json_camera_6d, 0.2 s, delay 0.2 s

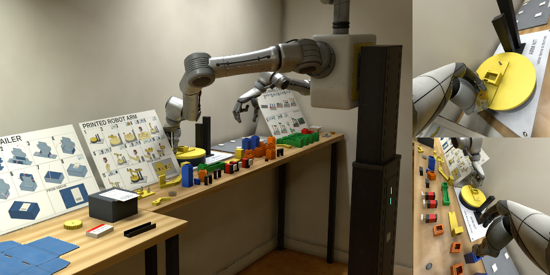R 189 -85 2526, 0 98 20, -99 3 -11, 53, tips 13 16 134, 26 85 136, 7 85 136, -11 44 71. L -141 53 2382, 1 98 19, 31 18 -93, 21, tips 16 -32 134, 26 -69 135, 6 -71 135, -12 -46 60. Base. Camera 604, 0 -98 -20
{"right": {"position": [0.189, -0.085, 2.526], "rotation": [0.118, 0.194, -0.974, -0.993, 0.026, -0.115], "gripper": 0.053, "thumb": [0.013, 0.016, 0.134], "index": [0.026, 0.085, 0.136], "middle": [0.007, 0.085, 0.136], "ring": [-0.011, 0.044, 0.071]}, "left": {"position": [-0.141, 0.053, 2.382], "rotation": [0.952, -0.066, 0.299, 0.306, 0.183, -0.934], "gripper": 0.021, "thumb": [0.016, -0.032, 0.134], "index": [0.026, -0.069, 0.135], "middle": [0.006, -0.071, 0.135], "ring": [-0.012, -0.046, 0.060]}, "base": [0.000, 0.000, 0.000]}

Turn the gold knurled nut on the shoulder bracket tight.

{"right": {"position": [0.189, -0.085, 2.525], "rotation": [0.118, 0.194, -0.974, -0.993, 0.026, -0.115], "gripper": 0.053, "thumb": [0.013, 0.016, 0.134], "index": [0.026, 0.086, 0.136], "middle": [0.006, 0.086, 0.136], "ring": [-0.011, 0.044, 0.070]}, "left": {"position": [-0.141, 0.053, 2.383], "rotation": [0.514, -0.171, 0.840, 0.858, 0.094, -0.506], "gripper": 0.022, "thumb": [0.016, -0.032, 0.133], "index": [0.026, -0.071, 0.135], "middle": [0.006, -0.072, 0.135], "ring": [-0.012, -0.046, 0.061]}, "base": [0.000, 0.000, 0.000]}
